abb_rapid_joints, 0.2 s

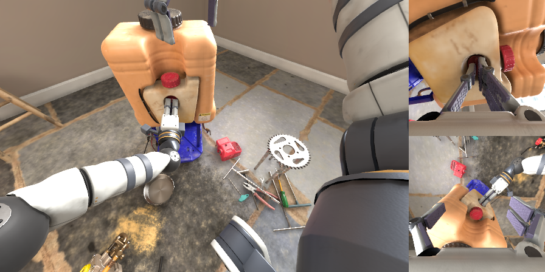R joints 170 50 89 88 -69 -114 42, 502 -285 641, 0 0 -100, 0 100 0, 120. L joints 126 -18 50 68 -26 59 -145, 599 -249 406, 77 -64 1, -14 -15 98, 5. Torso joints 20. Camera 234 -52 746, 42 -42 -81, -71 -70 0
T_ROB_R: MoveAbsJ [170.1,50.2,88.7,87.5,-69.1,-114.0,41.6], vmax, fine, tool0;
T_ROB_R: g_MoveTo 120.0;
T_ROB_L: MoveAbsJ [126.1,-17.9,49.6,67.9,-25.5,59.0,-145.5], vmax, fine, tool0;
T_ROB_L: g_MoveTo 4.7;
Set_torso [20.4];

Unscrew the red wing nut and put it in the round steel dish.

T_ROB_L: MoveAbsJ [126.1,-17.9,49.6,67.7,-25.4,58.7,-145.5], vmax, fine, tool0;
T_ROB_L: g_MoveTo 4.5;
